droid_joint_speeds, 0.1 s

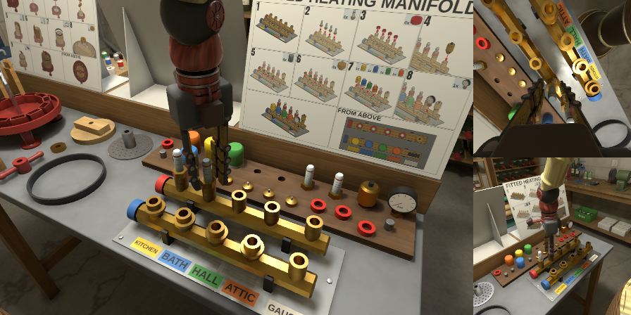R joints 22 13 40 97 0 30 115, 494 -186 959, 0 0 -100, -68 74 0, 36. Torso joints 325. Base. Camera 86 -332 1322, 78 17 -60, 21 -98 -2

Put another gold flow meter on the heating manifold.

[0.01, -0.19, -0.10, 0.09, 0.00, 0.20, -0.01, 0.72, 0.000, 0.000, 0.000, 0.00]
